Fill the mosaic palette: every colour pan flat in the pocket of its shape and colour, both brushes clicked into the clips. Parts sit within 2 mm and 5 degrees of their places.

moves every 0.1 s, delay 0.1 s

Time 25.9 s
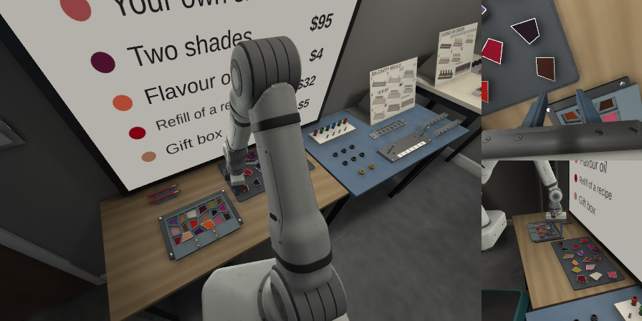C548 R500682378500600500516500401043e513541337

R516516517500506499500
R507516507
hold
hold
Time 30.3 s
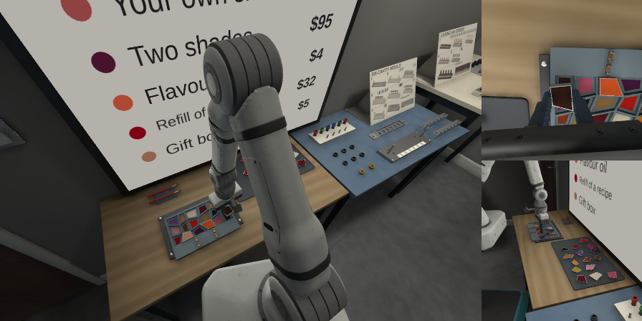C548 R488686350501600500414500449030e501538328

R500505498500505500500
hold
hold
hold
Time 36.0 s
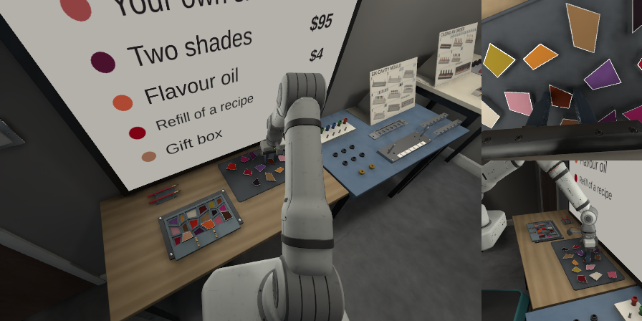C548 R538692422500600500403500476033e536564359

hold
R500495500
R500487500
R496480496500502500500
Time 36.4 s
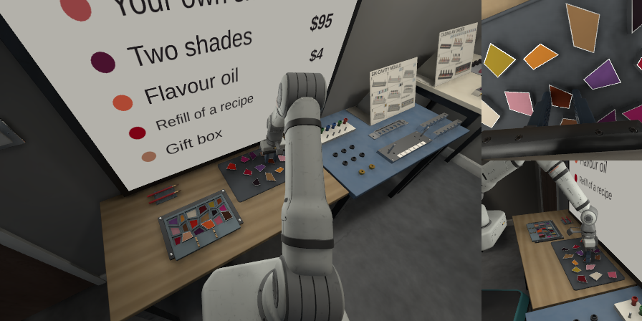C548 R538691422500600500403500476032e536563358

R488478488500507500500
R476481478500512500500
R464487467500517500500
R456494460499520500500
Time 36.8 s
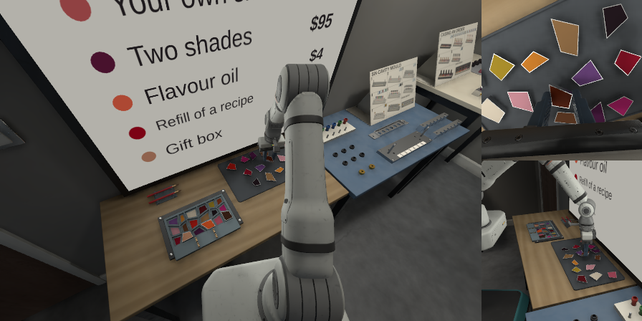C548 R532683416500600500401500488032e531554352

R452498456499521500500
R452499456499521500500
R453499456500521500500
R453500457500521501500
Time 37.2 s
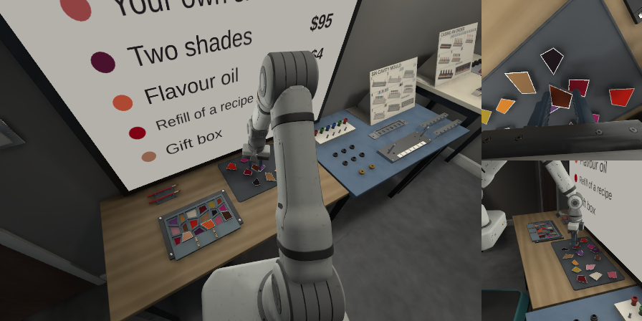C548 R513682399501600500401501517032e520546344

R453500457500521501500
R453500457499521501500
R452500457500521500500
R455502459500521500500
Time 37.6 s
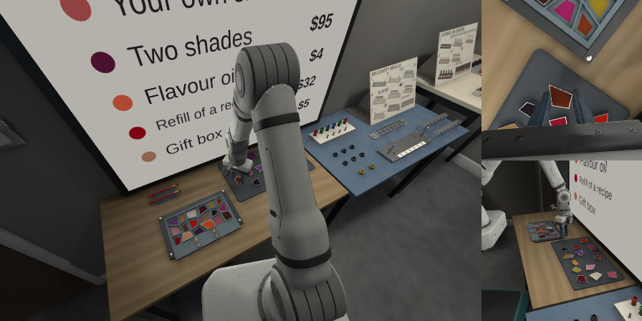C548 R494682381500600500411500545032e508542337

R459504463500521501500
R470508472499519501500
R482514484499515501500
R492515494499509500500
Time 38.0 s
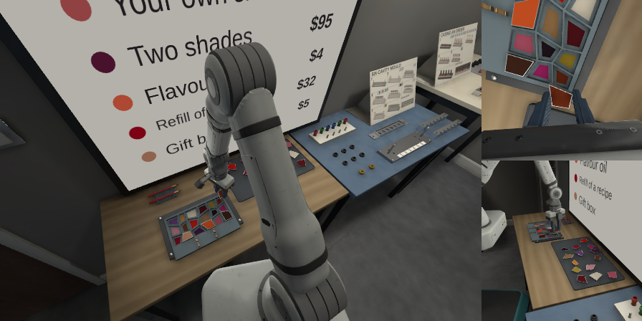C548 R479684368501600500426501567032e499543333

R497509498500504500500
hold
hold
R501499501
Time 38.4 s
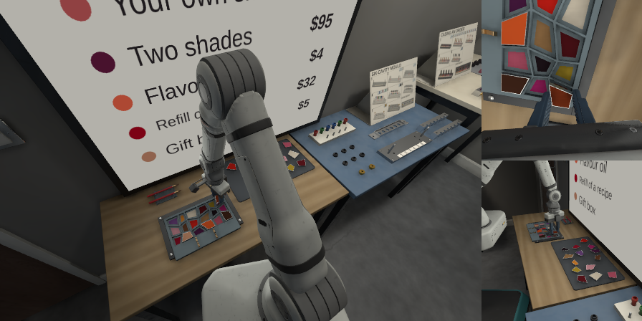C548 R478688367500600500430501571032e497544334

hold
hold
hold
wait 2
R500503500500500501500
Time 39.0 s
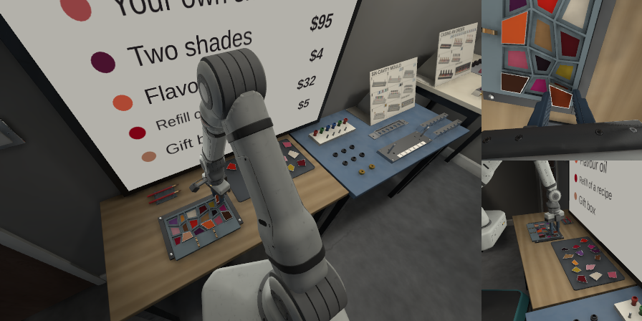C548 R478687367500600500430501571032e498544334

R501507500
R501509500500501501500
R500508500
R500506499
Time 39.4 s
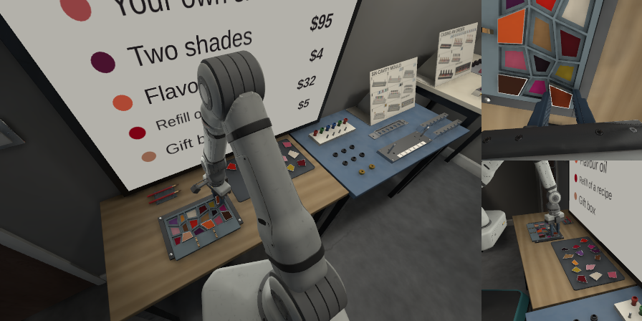C548 R478690367499600500430500572032e497545335

R500504500
R500503500
hold
hold
